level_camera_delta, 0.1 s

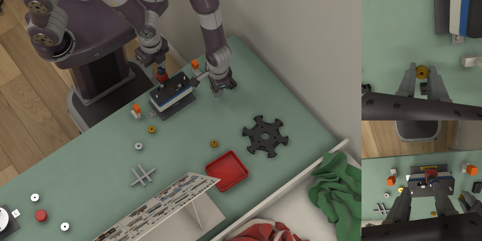R -128 1652 979, 3 100 -6, 74 2 68, 44. L 69 1784 970, 0 100 -1, -34 0 94, 24. Base. Camera 1833, -3 90 43, 100 3 0

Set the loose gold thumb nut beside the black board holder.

R512518518501510498500 L502528500499511499494 B500500500
